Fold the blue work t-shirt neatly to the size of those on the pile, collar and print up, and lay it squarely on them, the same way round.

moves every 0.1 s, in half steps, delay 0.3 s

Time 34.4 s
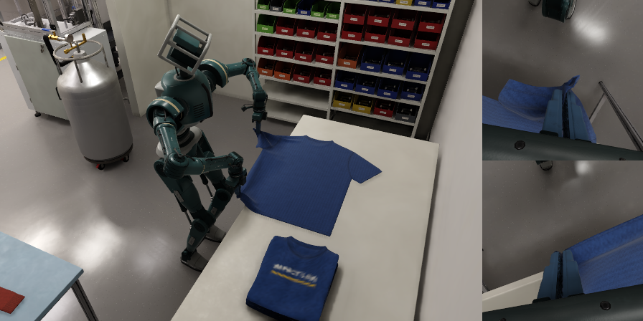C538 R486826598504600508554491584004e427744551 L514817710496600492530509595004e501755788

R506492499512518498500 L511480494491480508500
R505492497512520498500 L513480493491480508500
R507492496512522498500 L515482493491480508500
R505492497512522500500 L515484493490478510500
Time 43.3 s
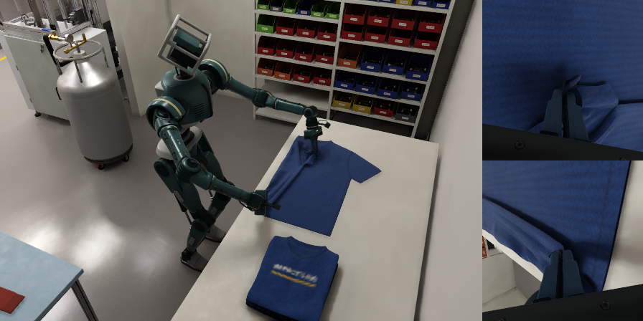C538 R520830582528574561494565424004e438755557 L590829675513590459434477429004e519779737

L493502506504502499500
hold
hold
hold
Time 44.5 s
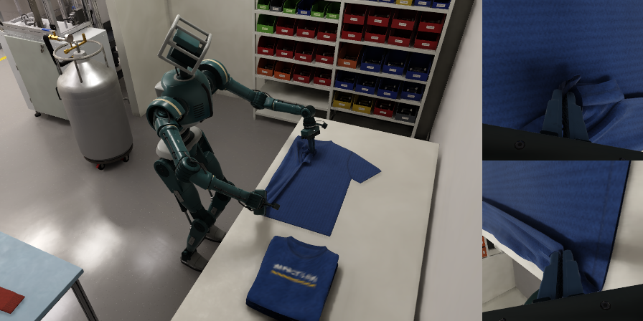C538 R520830582528574561494565424004e437753556 L586829677513593466431484430004e517782738

R489484506493484485500 L478466504484518503500
R487486507493482485500 L478466504484520503500
R485486507495482485500 L479466506484520501500
R485486507495480485500 L477466507484520499500
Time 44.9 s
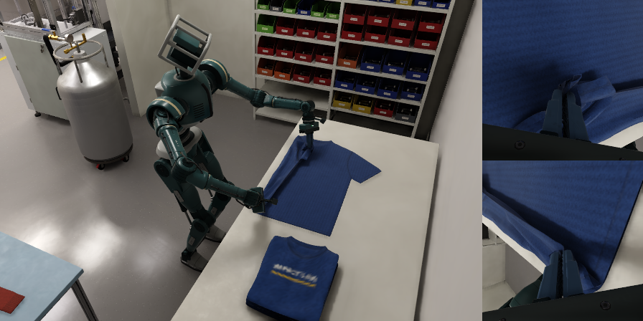C538 R517827583529574561507562422004e434752554 L583822678507590456424476440004e516782742

R485486507492480483500 L473466508485522497500
R485484507492480483500 L473466508487522497500
R485486507492480483500 L471470510489524496500
R483488508492480483500 L471472510489524494500
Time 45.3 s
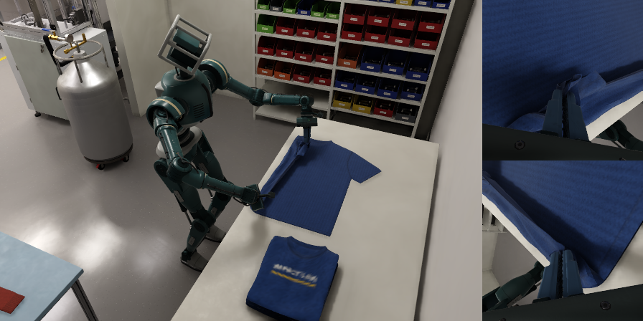C538 R514824585529573562527556422004e430751553 L578814680498583444416469456004e515783747

R483490508490478484500 L472474512492524491500
R485490507490478482500 L470476512496524489500
R486490509492478481500 L468478515497526486500
R484492510490478482500 L466478515497528484500
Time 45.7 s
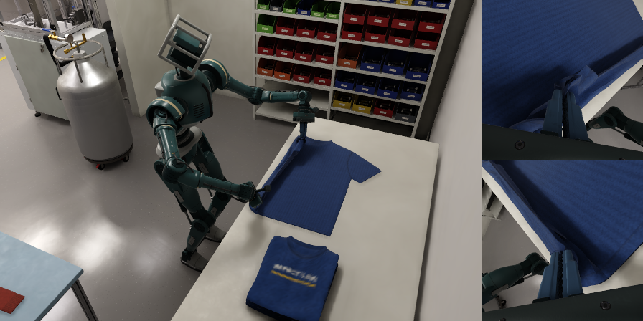C538 R510821586529573562545547424004e425750551 L571808682492578438408470474004e513783751

R483492508490476482500 L463480518499528484500
R485492507488476482500 L461480518499528484500
R483494508488476482500 L461482518499530484500
R485492507488476482500e489488496 L461482518499530484500
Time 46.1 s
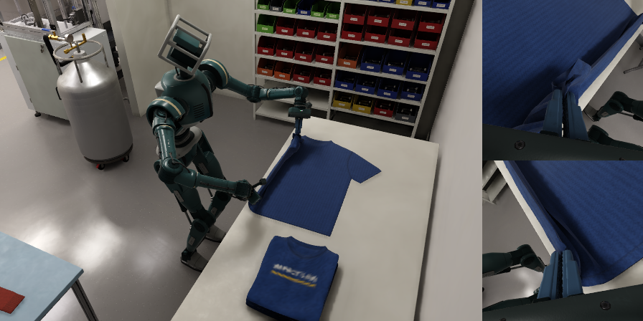C538 R507819588529574561563534430004e421749550 L565803685488578438402480493004e511783756

R485494507489476484500 L459484519499530484500
R485494507487476484500 L459484519499532484500
R483496508487476484500 L459486519497532484500
R485496507486476482500 L459490521497530484500
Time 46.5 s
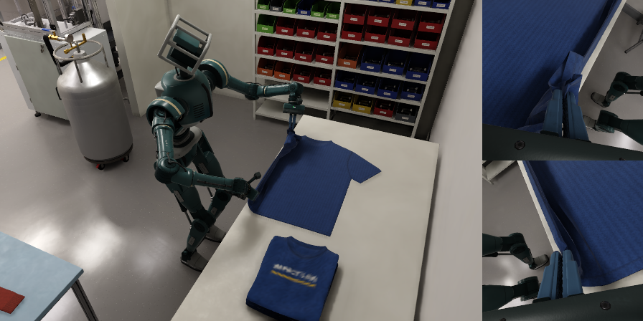C538 R504817590528575560578519440004e418748549 L556799689485579441401492514004e508782762

R486496509489476484500 L459492519497530484500
R485498507487476484500 L461494518499530484500
R485500507487476484500 L463496518499530484500
R485500507487476486500 L465498517499528484500
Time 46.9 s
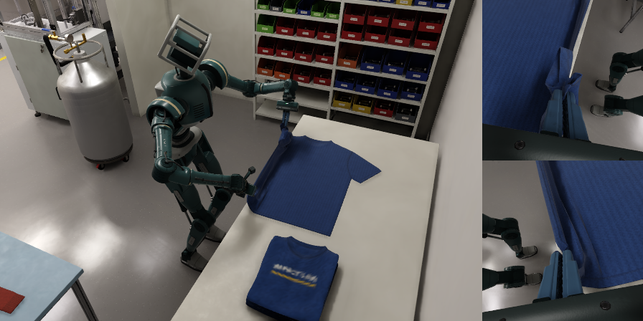C538 R501816591527577557589503454004e416747549 L547796693482580443407505536004e504781768

R485500507487476486500 L464502516499526484500
R487500505485474487500 L467504517501526484500
R487502505483476489500 L469506517503526483500
R487504507484476491500 L469508517503526485500
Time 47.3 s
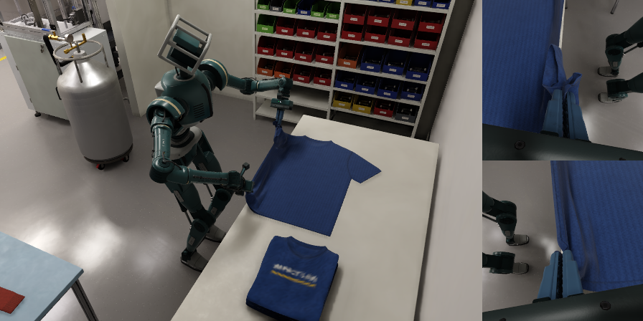C538 R497816593526580555595489471004e413746548 L539796697480582446418516555004e501779774

R487506507484476491500 L469510517503526485500
R487506505486476491500 L471510516505526485500
R487506505484478491500 L472510514507524484500
R487508505484478493500 L474512513507524484500
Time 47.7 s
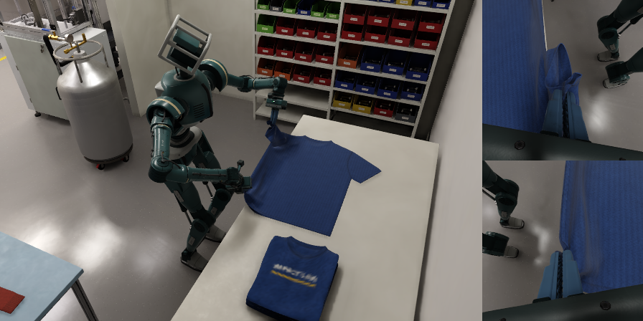C538 R495817594523584550597479490004e412746548 L533797700480585451432524569004e497778779

R489508506485478495500 L475514515507524486500
R489508506485478495500e510490500 L475514515507522486500
R491508504485478495500 L476514513508522488500
R491508504487480497500 L478514513508522488500
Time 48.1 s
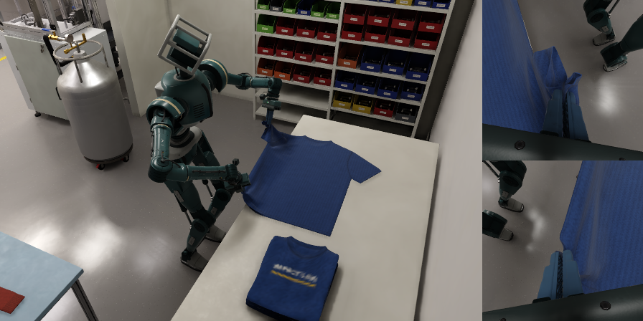C538 R492818595521588544596473509004e412745548 L527800703482589458449528581004e494776782

R489508504487480499500 L480516512508520488500
R491506504487482497500 L482514512506518491500
R494504501491490498500 L487510507503510495500
L496504503502504498500
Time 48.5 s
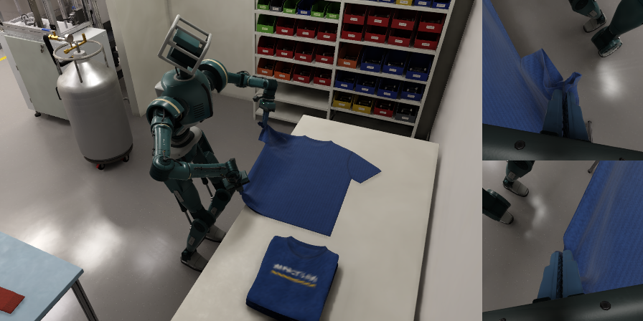C538 R490820596518591538593472525004e414744548 L522802706484592465463527589004e492774785

L500500500
hold
hold
hold
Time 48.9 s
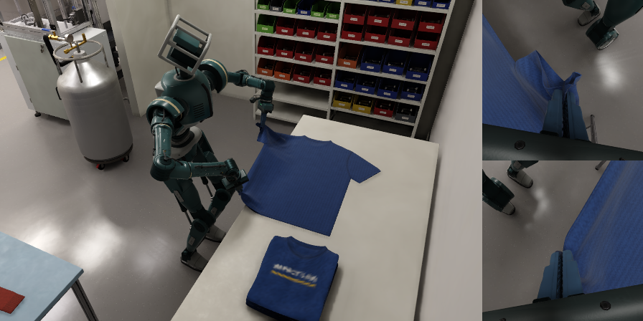C538 R489821596516593534590472534004e415744548 L520805707486594469473526593004e491773787

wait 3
R504498499506506501500 L509496496497492505500
R507496496511512502500 L518492490494486509500
R509496496513516501500 L522490487492482510500
R507498496513518501500 L521490485492480510500
R507498496513518503500 L523492485492480512500
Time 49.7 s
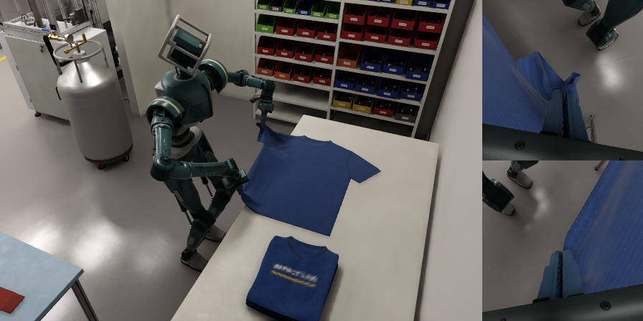C538 R489821597516592535591472532004e415744548 L520804707485594468470526592004e491773786

R509496494515518503500 L525492485492480512500
R511496496515520505500 L528494486493478514500
R511498496515520505500 L528494486493476514500
R511498496515520505500 L527496484493476514500
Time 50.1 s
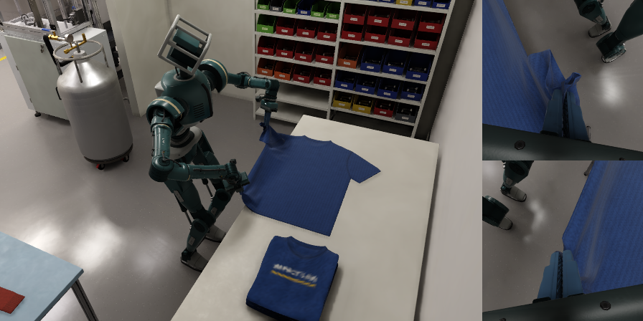C538 R491820596519589541594471519004e413745548 L524802704483591461457529586004e493775784

R511498494516522507500 L529496482493476516500
R511498494516522509500 L529496482493476518500
R511500496514522509500 L529498484493476516500
R511500496514522509500 L531498483495476515500
